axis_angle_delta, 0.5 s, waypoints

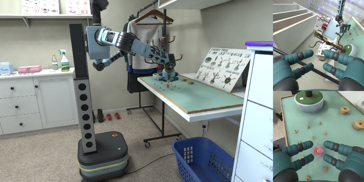R 493 -329 883, 30 65 -70, 91 -42 0, 21, tips 19 -19 109, 19 18 109, -19 19 109, -19 -18 109. L 422 199 1091, 42 -89 18, -32 -33 -89, 20, tips 19 18 109, 19 -18 109, -19 -19 109, -19 19 109. Base. Camera -68 -1425 1168, 27 92 -29, 96 -29 -3

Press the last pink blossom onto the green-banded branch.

right position: -0.1 -0.2 -1.2; rotation: -0.97 -0.05 -0.24 0.4; gripper: 2.1; thumb: 0.0 0.0 0.0; index: 0.0 0.1 0.0; middle: 0.0 0.0 0.0; ring: 0.0 0.0 0.0
left position: 0.0 0.1 0.0; rotation: -0.90 -0.28 -0.33 0.1; gripper: 2.1; thumb: 0.0 0.1 -0.1; index: 0.0 0.0 0.0; middle: 0.0 0.0 0.0; ring: 0.0 0.0 0.0
base: 0.0 0.0 0.0
